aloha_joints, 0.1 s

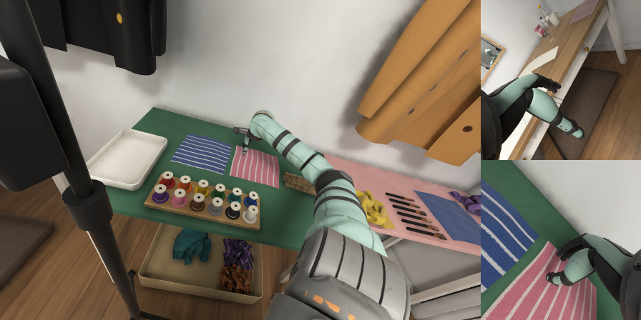R joints 9 74 16 82 71 -85 79, 474 -675 32, 0 5 -100, 50 -87 -5, 36, tips 13 15 105, 18 64 105, 4 63 105. L joints 90 63 -56 95 87 -97 90, 667 220 168, 0 0 -100, -99 -16 0, 81, tips 13 10 103, 18 -89 104, 3 -89 105. Torso joints 112. Base. Head -55 30. Camera 212 -76 499, 31 -71 -63, -78 -57 26
[1.575, 1.102, -0.973, 1.653, 1.526, -1.692, 1.572, 1.00, 0.013, 0.010, 0.103, 0.018, -0.089, 0.104, 0.003, -0.089, 0.105, 0.161, 1.294, 0.285, 1.428, 1.239, -1.479, 1.377, 0.45, 0.013, 0.015, 0.105, 0.018, 0.064, 0.105, 0.004, 0.063, 0.105, 0.112, 0.000, 0.000, 0.000, -0.961, 0.522]

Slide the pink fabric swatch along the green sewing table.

[1.571, 1.100, -0.974, 1.652, 1.523, -1.689, 1.571, 1.00, 0.013, 0.010, 0.103, 0.018, -0.089, 0.104, 0.003, -0.089, 0.105, 0.294, 1.318, 0.175, 1.347, 1.209, -1.449, 1.336, 0.45, 0.013, 0.015, 0.105, 0.018, 0.064, 0.105, 0.004, 0.063, 0.105, 0.113, 0.000, 0.000, 0.000, -0.961, 0.523]
